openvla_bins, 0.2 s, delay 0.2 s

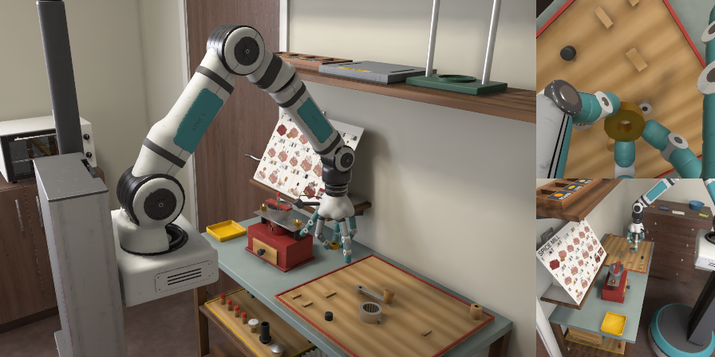R 181 179 1352, 0 94 34, 82 -19 53, 28, tips 0 -21 145, 95 -31 143, 12 18 145, -14 18 146, -89 -29 145. Camera 818, 0 -94 -34

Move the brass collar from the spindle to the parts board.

132 165 133 128 131 128 21 128 128 128 128 128 128 128 128 128 128 128 128 128 128 128
